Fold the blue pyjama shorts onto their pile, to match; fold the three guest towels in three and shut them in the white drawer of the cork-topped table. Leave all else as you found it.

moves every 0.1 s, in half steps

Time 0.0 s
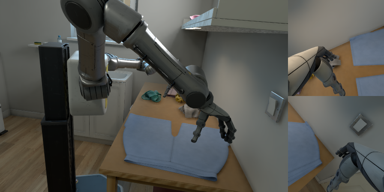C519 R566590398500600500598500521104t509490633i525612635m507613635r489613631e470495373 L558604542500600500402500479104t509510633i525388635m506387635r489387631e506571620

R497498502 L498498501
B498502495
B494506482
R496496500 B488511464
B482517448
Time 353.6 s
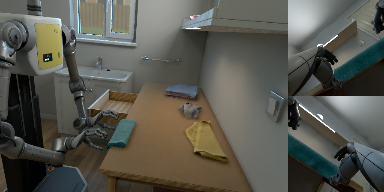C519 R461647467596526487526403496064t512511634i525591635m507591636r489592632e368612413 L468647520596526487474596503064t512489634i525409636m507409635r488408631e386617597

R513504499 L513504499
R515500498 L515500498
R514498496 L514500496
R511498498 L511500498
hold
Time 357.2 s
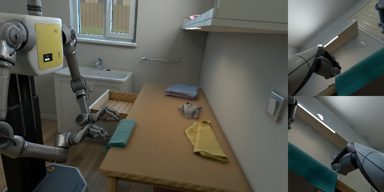C519 R465639466596526487526403497000t518547633i525556636m506553634r489556632e370610409 L472639519596525486475597504000t518455634i525445636m506446635r489444632e388616600

Rt500499499i500497499m500501500 Lm500501500
Rt500500499i500498499 Lm500501500
hold
R497498502t500499500i500502500m500503501r500503500 L497498502t500501500i500499501m500497501r500497500
R494498501t497484502i503517503m501517503r500515502 L494498501t497516502i503483503m501483503r500486502
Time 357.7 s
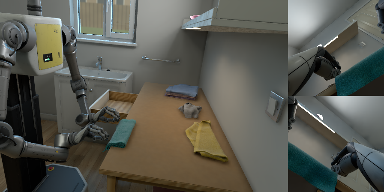C519 R465639466596526487526403497000t517543633i526557636m506556635r489558632e370610409 L472639519596525486475597504000t517457634i526443636m506444635r489442632e388616600

R489498502t495468502i501535502m501537503r500534502 L489500502t495531502i501465502m501464502r500466501
R485500502t494462500i500534500m500538500r500535500 L485500502t494538500i501465500m500464500r500465500
R483500503t496474498i498520498 L483500503i498480498
R485500502502500499500i498512498m500512498r500511498 L484500505t498513498i498488497m500487498r500488498
R486500504r500506499 L486500504m500494499r500494499
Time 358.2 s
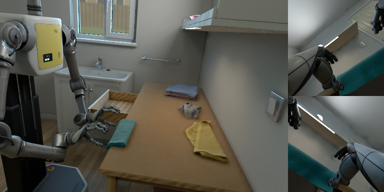C519 R461640466596525487525403497078t511503633i525596636m507598636r489597632e368610409 L468639519596525486475597504077t511497634i526404636m507403636r488403632e386616601

R488500503t500499500r500504499 L488500503498498501500
R488500503 L488500503i499499500
R489500502 L489502502
R489502502 L489502502
R492502503501502502500 L491502501
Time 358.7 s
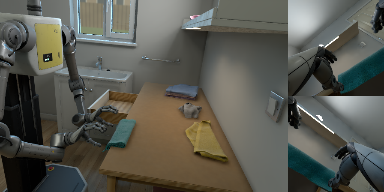C519 R459640467596526487525403497080t511503634i525598636m507600635r489600631e366610409 L466640520596526487474597503080t511497634i525401635m507401636r488401632e384616601

R492504503 L494504501
R494504501500500500500 L496506500
R494508501 L496508500
R496510500 L494510501
R496512500 L496510500
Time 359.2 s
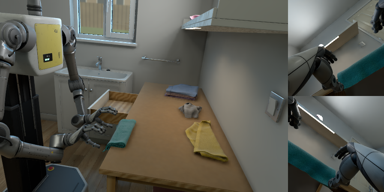C519 R458642467596526487526403496080t511503634i525598636m507600635r489600631e365611410 L465642520596526487474597503080t511497634i525401635m507401636r488401632e384616600

R496512500 L496512500
R498512501 L497512499
R498512501 L498512501
R500510500 L500510500
R502510499 L500510500
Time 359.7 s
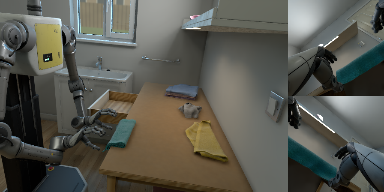C519 R458646467596526487526403496080t511503634i525598636m507600635r489600631e366611412 L465646520596526487475597503080t511497634i525401635m507401636r488401632e384616599

R503508501 L502508499
R503506501 L503506501
R501504502 L503504501
R500502500
L498500501
hold
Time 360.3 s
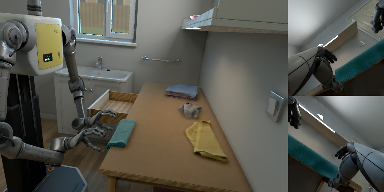C519 R458647467596526487526403496080t511503634i525598636m507600635r489600631e367612413 L466647520596526487474597503080t511497634i525401635m507401636r488401632e385617598

hold
R503498501 L504498500
R509498499 L509500499
R517498497 L515500498
R521500496 L520500497
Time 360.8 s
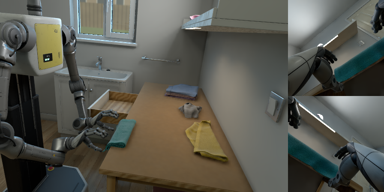C519 R461647466596526487526403496080t511503634i525598636m507600635r489600631e368612413 L468647520596526487474597503080t511497634i525401635m507401636r488401632e386617597

R522500498 L524498497
R522498498 L524498497
R521498496 L522498498501500502500
R521498496 L522498498
R522498498 L522498498
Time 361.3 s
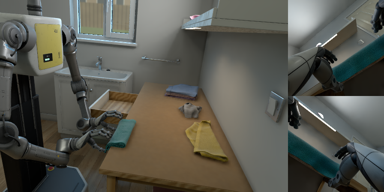C519 R467647465596526487526403496080t511503634i525598636m507600635r489600631e372612414 L474647519596526487474596504080t511497634i525401635m507401636r488401632e390617596

R522498498 L521498496
R522496498 L520496497
R520492497 L520492497
R509484499 L511486498
R498478501 L500480500
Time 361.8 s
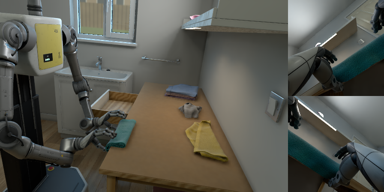C519 R472645465596526487526403496080t511503634i525598636m507600635r489600631e375611414 L479646518596527487474596504080t511497634i525401635m507401636r488401632e393616595

R489478502 L489478502
R485478502 L485478502
R482480502 L483480503
R482480502 L482480504
R485480502 L483480503
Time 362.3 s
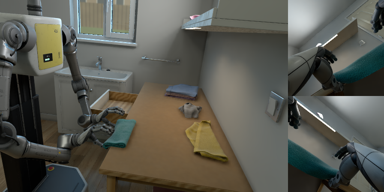C519 R468640465596526487526404496080t511503634i525598636m507600635r489600631e372610411 L475640519595527487473596504080t511497634i525401635m507401636r488401632e391616598

R488478503 L487478501
R489478502 L491476501
R492476503 L491476501
R494480501 L494480501
R496484500 L494486501
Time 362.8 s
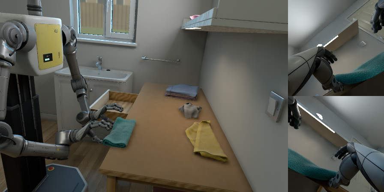C519 R466635466596526487526404496080t511503634i525598636m507600635r489600631e370609408 L474635519595527487474596504080t511497634i525401635m507401636r488401632e389615601

L497490502
L498496501e494502499
hold
R498498501
hold
hold
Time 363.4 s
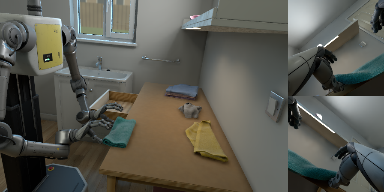C519 R466635466596526487526403496080t511503634i525598636m507600635r489600631e369609408 L473635519596527487474596504080t511497634i525401635m507401636r488401632e388615601

R494502501 L494502501
R489506502 L489506502501500497500
R482510502 L483510503
R478510502 L479510504
R474506504 L474508504
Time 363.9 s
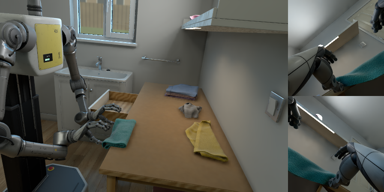C519 R463637466596526487526403496080t511503634i525598636m507600635r489600631e368610408 L470637519596525487475597504080t511497634i525401635m507401636r488401632e386616601

R473502505499500503500 L474502504499500503500
R473498505500500504500 L474498504500500504500
R474498504500500504500 L472498504
R479498504 L476498503501500502500
R482500502501500502500 L482498502499500503500
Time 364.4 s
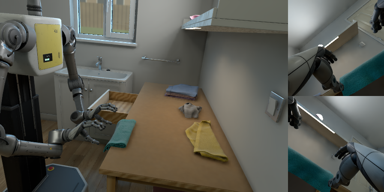C519 R457637467595529487528404496080t511503634i525598636m507600635r489600631e363609407 L464637520595528487472596504080t511497634i525401635m507401636r488401632e382615603

L491500501
hold
hold
L498498501
hold
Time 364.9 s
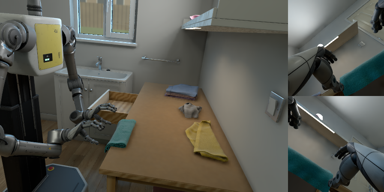C519 R456637467595529487529404496080t511503634i525598636m507600635r489600631e362609407 L463637520595529487471596504080t511497634i525401635m507401636r488401632e381615603

Rt500502500i500501500m500499500r500499500 L498498501t500498500i500501500
R497494502499500503500t501505500i500497500m500496500r500496500 L498494501501500502500t501495500i500505500m500504500r500503500
R496488505500500507500t501508501i500494500m500493500r500492500 L497488499503500508500t501492500i500508500m500507500r500507500
R496480505501500513500t502510501i500491500m500490500r500490500 L494480499502500515500t502490500i500510500m500510500r500510500
R496474505503500520500t502511500i500490500m500489500r500490500 L493474497503500520500t502489500i500510500m500511500r500510500
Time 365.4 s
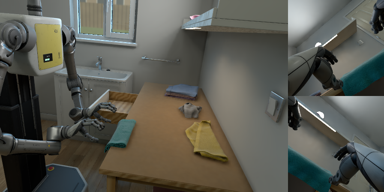C519 R456635468592536487535407495062t512512634i525591636m507590635r489590631e361609406 L463635520592536487464593505061t512488634i525411635m507410636r488409632e379615605

R496472505502500522500t501509500i500489500m500489500r500490500e487490482 L495474496502500522500t502489501i500510500m500511500r500510500
R497474507502500522500t501508500i500489500m500490500r500490500 L497474495502500522500t502490501i500510500m500511500r500510500
R499476506504500521500t501508500i500489500m500490500r500489500 L498476497502500522500t501491500i500511500m500510500r500511500
R499480503504500521500t502509500i500490500m500490500r500489500 L499478498504500521500t502491500i500511500m500510500r500511500
R501482502502500522500t502510500i500490500m500489500r500489500 L500482500504500521500t502490500i500511500m500510500r500511500
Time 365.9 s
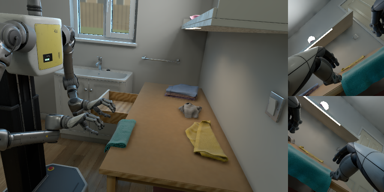C519 R455630469583554488554416493031t515526634i525573636m507573636r489573631e357607403 L462630519583554489446584508028t515472634i525428635m506427636r489427632e371614606

R503486501502500522500t502510500i500490500m500489500r500489500 L502486499502500522500t502490500i500510500m500511500r500511500
R506488501502500522500t502511500r500495500 L504488500502500522500t502490500i500505500m500506500r500506499
R509488499504500521500t501509500i500493500m500495500r500495500 L509488499502500522500t501496500i500506500m500506500r500506499
R515488498504500521500t501504500m500496500r500496500 L513488499504500521500t501496500r500504500
R518488498503500524500i500497499m500498499 L518488498504500521500t500496499i500504499m500503499
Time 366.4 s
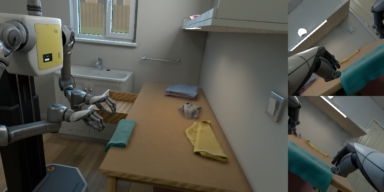C519 R457628468570570490570429491007t517539634i525562636m507562636r489562631e355607403 L464628518571570490431571510007t517461634i525439636m506438636r489438631e366615601

R521490499503500524500t501507498i499494498m500496499 L521490499503498524500t500501500i500501500r501500500
R522490498502502522500t500501500i500499500m500499500e527504505 L522490498503498524500t500500501i500499500r500501500
R524492497502502522500 L524492497502500522500t500500501i500499500
R524492497502500522500 L524492497504500521500
R525494498502500522500i500501500 L525494498504500521500
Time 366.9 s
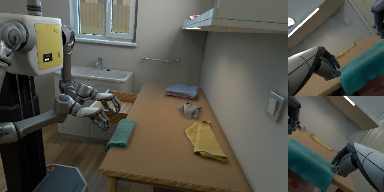C519 R463627468554584492583445489004t517540634i525560636m507560635r489562631e362608404 L470627518555583493417555512005t517460635i525439635m506439635r489439631e370617594

R524494497502500522500 L524494497503500524500
R525496498503500524500 L526496496503500524500
R527498497503500524500 L527498497503500524500
R530502495502502522500 L529502498504498521500
R530506495502502522500e552494500 L531506497504498521500
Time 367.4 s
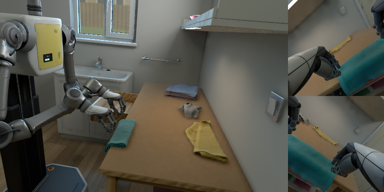C519 R470628467536593494592464487005t517540634i525561635m507560635r489562631e372608406 L477628517537593495408537513005t517460635i525439635m506439635r489439631e381619587

R531508497504500521500 L530510495503500524500e566498485
R529512498505500523500 L528512496503500524500e579492502
R525514498503500524500 L525514498504500521500e572492502
R520516497502500522500 L521514499504500521500e553494490
R515518498502500518500 L515518498503500520500e535496485
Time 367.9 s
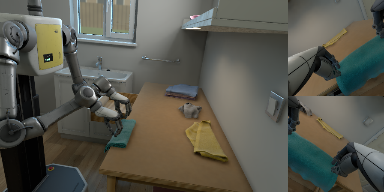C519 R476632466517599497598483487005t517540634i525561636m507560635r489562631e384606406 L483632516517598498402517514005t517460635i525439635m506439635r489439631e397618584

R511524498502500515500 L511522498502500515500
R509524499502500511500 L507524500500500512500
R504520500501500509500 L506520501501500509500
R501512502 L501512502
hold
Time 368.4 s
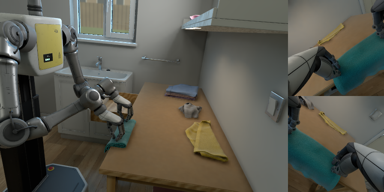C519 R478637466508600498599491486005t517540634i525561636m507560635r489562631e388606407 L484637516509600499401509514005t517460635i525439635m506439635r489439631e400618582

L498500501
hold
hold
R500502500501500502500 L501502502499500503500
R502510499 L501510502500500504500
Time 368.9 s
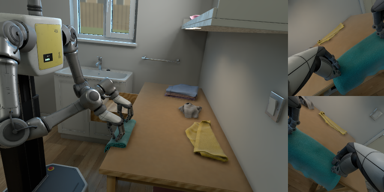C519 R478638466508600499599492486005t517540634i525561636m507560635r489562631e387606407 L485638516508600499401508514005t517460635i525439635m506439635r489439631e400618582

R504514500500500504500 L503514501500500504500
R503516501500500504500 L503516501500500504500
R502510499 L503512501t500500499
R500502500501500502500 L500504500
Rm500501500 Lm500499501
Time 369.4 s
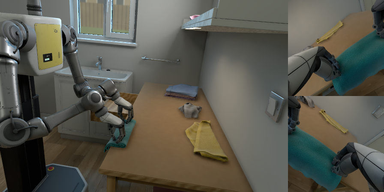C519 R478640466505600500599495486004t517540634i525560635m507560635r489561631e388606408 L485640516505600499401505514004t517460634i525439635m506440634r489439631e401617582

Lm500498501
Rt500501500m500502501 Lt500496499i500501500m500499501r500503500
Lt501492498i500503499m500501500r500504500
Lt501489496i499504498r500504500
Lt501491497
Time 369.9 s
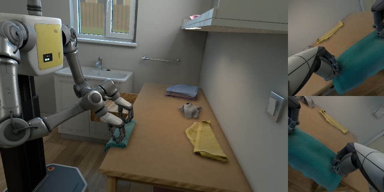C519 R478640466505600500599495486004t517540635i525560635m507560635r489561631e388606408 L485640516505600499401505514000t518453632i524442634m506441634r489443632e401618582

R500500500i500502501 L501500502t500495499i500502500
R504500500 L503500501t499497500i500502500
R509500499i500502500m499502501 L509500499t500497499
R513500499 L513500499t499498499r500501500
R515500498 L516500499t499500500i500501500r500501500
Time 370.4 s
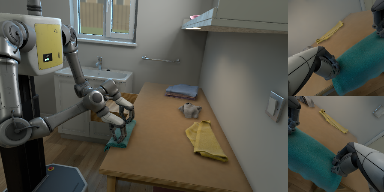C519 R480640465505600500599495486005t517539635i525561635m506560635r489561631e390606408 L487640515505600499401505514000t518454633i524442634m506442634r489444631e403617581

R517500497 L516500499t499501501i500500501
R517498497t500502499m501503501 L515498498t499502501i500499500m500498501
R517500497t501503499 L515498498i500499500r500501500
R515500498i501501501 L515498498
R515500498 L516498499
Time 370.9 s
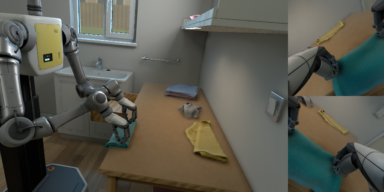C519 R484640465505600500599495486005t517540634i525561635m506562635r489561631e392605409 L491640515505600499401505514000t517457634i524442634m506442634r489445631e406617580

R515498498 L516498499t499500500
R515500498m500501501 L515500498
R516500499 L513500499i500498501
R516500499 L513500499
R512498500 L512498500
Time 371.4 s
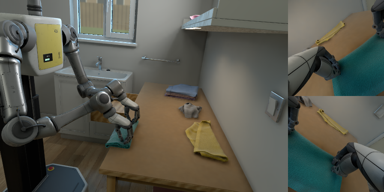C519 R488640464505600500599495486004t517541634i525560636m506561636r489561631e395604409 L495640514505600499401505514000t517457634i524442635m506442634r489446631e409616579

R509500499t500501500 L509500499
R504500500i500502501 L506500501
hold
hold
Ri500502500
hold
hold
Rm500501500
Ri500501500
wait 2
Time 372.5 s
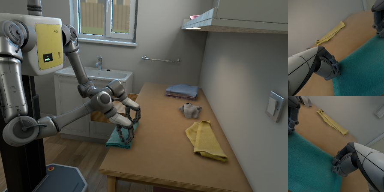C519 R489640464505600500599495486005t517540634i525561635m506561635r489561631e396604409 L496640514505600499401505514000t517457634i524441635m506442634r489446631e410616579

R497490499498500497500t500500499i500502500m501502500r500501500 L498490501499498498500e507498507
R494478499497500492500t499496499i500506500m501506500r500504500 L495478503499498494500t499504501i501496501m500495502r500496501e508496516
R490466499497500488500t499492499i499510500m500510500r500508500 L490466504499500487500t498513501i501486501m500486502r500484501e499498517
R484462501498500482500t498489500i500509500m499509500r500510500 L483462503498500482500t497521500i501480500m500484500r500472501e485502517
R478464502497500476500t498489500i500509500m499509500r500510500 L477464505497500476500t497519499i500482499m500482499r500481499
